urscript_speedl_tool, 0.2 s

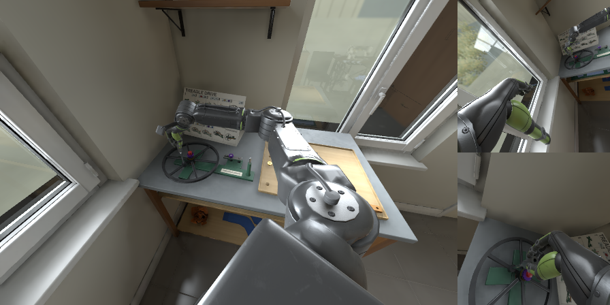R -233 443 540, 0 100 4, -78 -2 62, 9, tips 15 34 124, 24 56 125, 6 60 125, -10 43 56, -22 42 51. L -319 118 -161, -10 97 24, 35 26 -90, 96, tips 15 12 123, 21 -106 124, 4 -106 125, -13 -107 122, -28 -104 102. Base. Head -48 42. Camera 617, 0 67 74, 100 0 0

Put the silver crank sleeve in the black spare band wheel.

speedl(in_tool([0.005, -0.004, 0.083, 0.00, 0.00, 0.00]), a=5) # right
rq_move(255) # right
set_thumb([0.000, 0.000, 0.000]) # right
set_index([0.000, 0.000, 0.000]) # right
set_middle([0.000, 0.000, 0.000]) # right
set_ring([0.000, 0.000, 0.000]) # right
set_little([0.000, 0.000, 0.000]) # right
speedl(in_tool([0.000, 0.000, 0.000, 0.00, 0.00, 0.00]), a=5) # left
rq_move(0) # left
set_thumb([0.000, 0.000, 0.000]) # left
set_index([0.000, 0.000, 0.000]) # left
set_middle([0.000, 0.000, 0.000]) # left
set_ring([0.000, 0.000, 0.000]) # left
set_little([0.000, 0.000, 0.000]) # left
set_base([0.000, 0.000, 0.00])
set_head([0.00, 0.00])
